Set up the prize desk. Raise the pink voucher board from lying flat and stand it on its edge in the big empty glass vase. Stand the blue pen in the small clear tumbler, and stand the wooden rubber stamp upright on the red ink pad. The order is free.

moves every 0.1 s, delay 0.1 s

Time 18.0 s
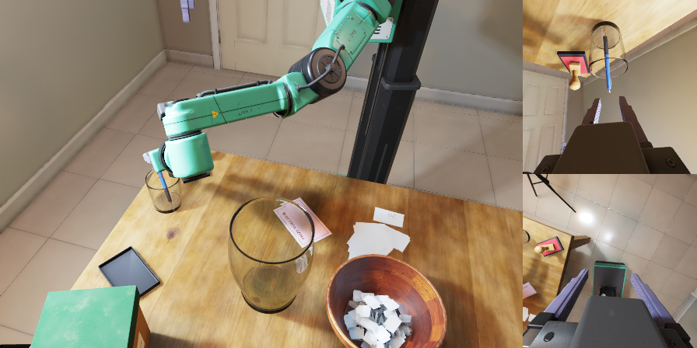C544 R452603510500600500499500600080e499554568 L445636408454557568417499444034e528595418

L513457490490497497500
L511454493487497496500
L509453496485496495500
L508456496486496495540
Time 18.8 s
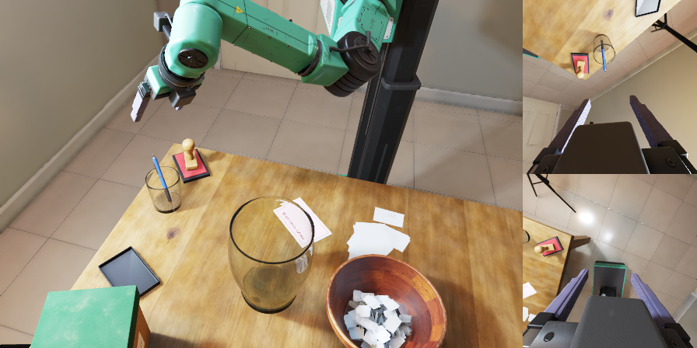C544 R452603510500600500499500600080e499554568 L451606402456579542422489439074e540585410

hold
hold
hold
hold
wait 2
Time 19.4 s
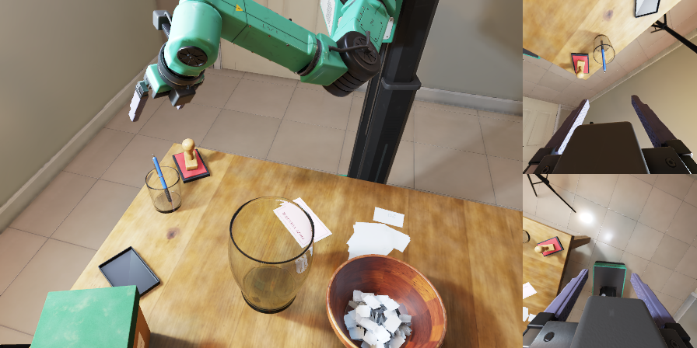C544 R452603510500600500499500600080e499554568 L451606402456579542422490439080e539584410

L501500501
hold
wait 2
L501499502499501500500
L500502503498502501500
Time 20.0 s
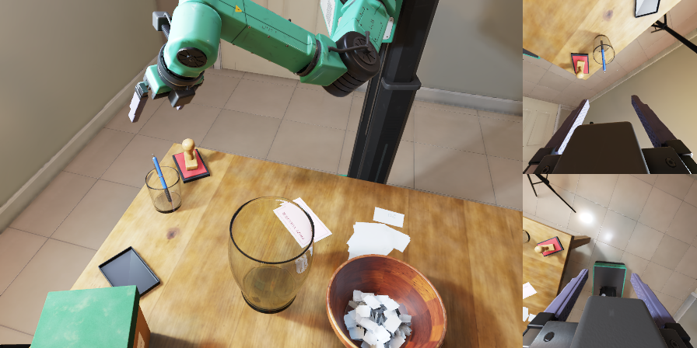C544 R452603510500600500499500600080e499554568 L451606402456579542422490439080e539584410

L497507505495504501500
L494512507492506501500e491511506
L491517510489509503500e487520509
L490522511486510504500e486526512
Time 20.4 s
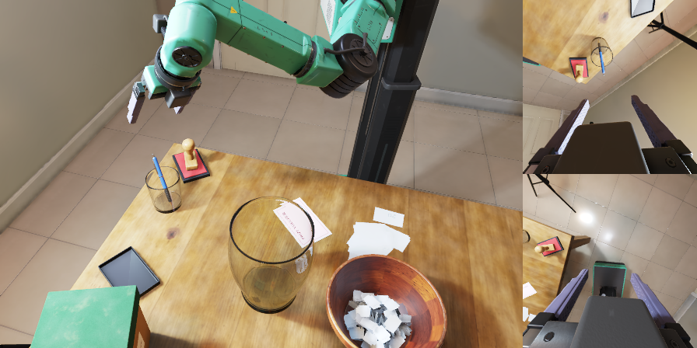C544 R452603510500600500499500600080e499554568 L449609403458582539418485445080e537587411

L491525509484510504500e486531516
L494527505483510504500e488534520
L499529501483508504500e491538524
R502499501 L506532495483505503500e495541528
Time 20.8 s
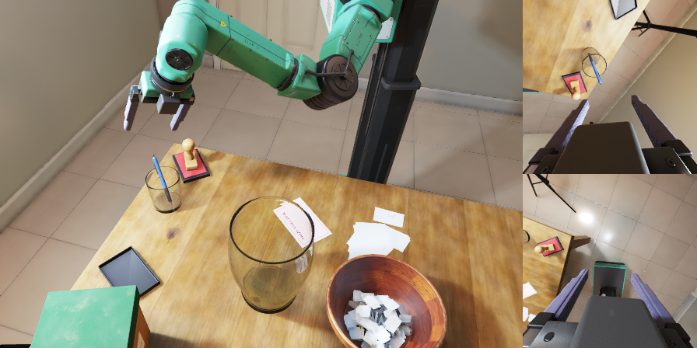C544 R452603510500600500499500600080e499554568 L445620406458587527412469463080e532600417

L516536488483501501500e500542532
L529539482484497498500e506541535
L545543478485494494500e512538537
L560545475487491490500e516535539
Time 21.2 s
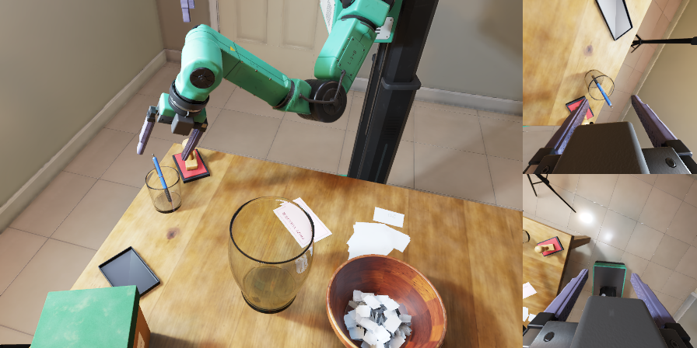C544 R452603510500600500499500600080e499554568 L451635401457590507412460474080e533618431

L574545476489488486500e519530539
L585544481490487482500e521525537
L591538487492487480500e522520535
L590530493494488479500e521514531
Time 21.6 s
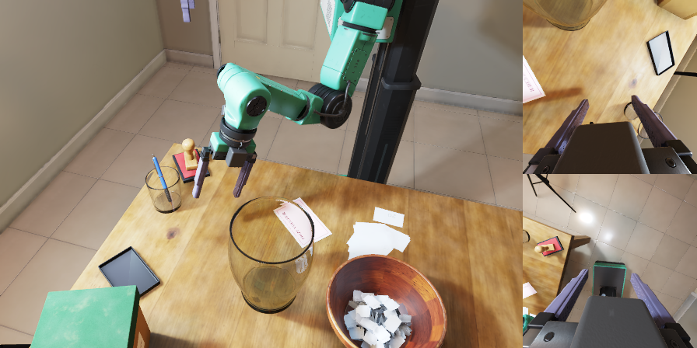C544 R452603510500600500499500600080e499554568 L477653392471595488411468468080e542631448

L583522499496489480500e518510526
L571515503497491482500e515507521
L554509505498493486500e511504515
L533504504499495491500e506501509
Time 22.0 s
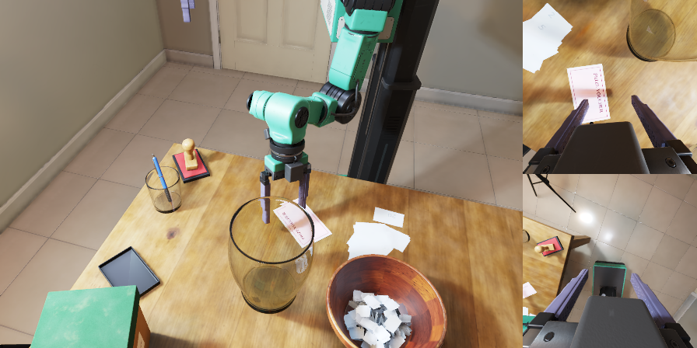C544 R453603510500600500499500600080e499554568 L517666390504597478412493453080e550637460

L515500502
hold
L500499501500500499500
hold
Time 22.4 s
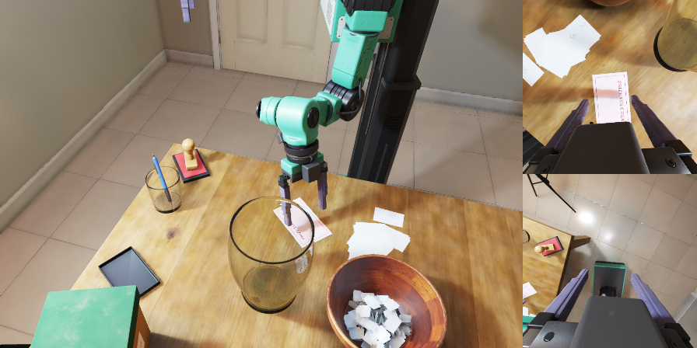C544 R452603510500600500499500600080e499554568 L526667391513597477414500449080e553637463

hold
L500500500
L499503500
L499507500
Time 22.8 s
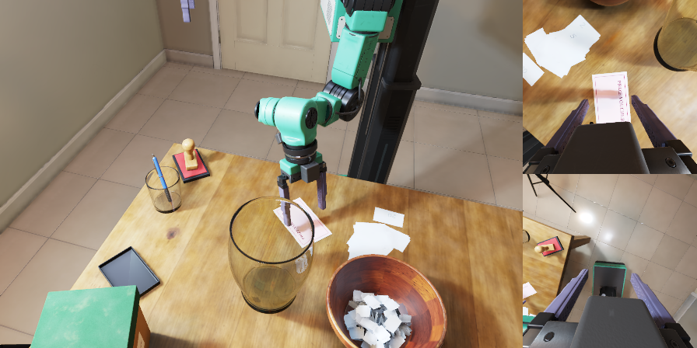C544 R452603510500600500499500600080e499554568 L526667391514596477414500449080e552637463

L499510500
L500511500
L500510500
L500507501
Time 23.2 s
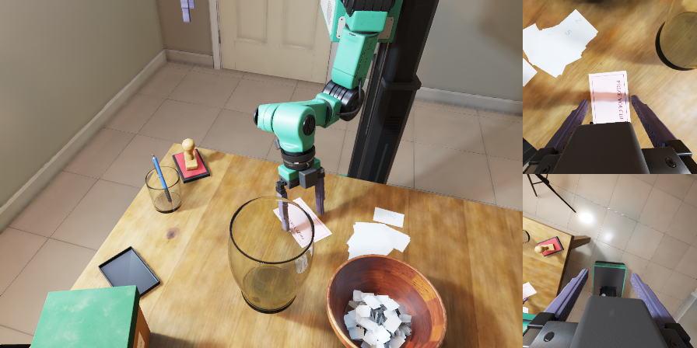C544 R452603510500600500499500600080e499554568 L525671390514596477414500449080e553637463

L500503501
L501501501
hold
L501501501501501500492
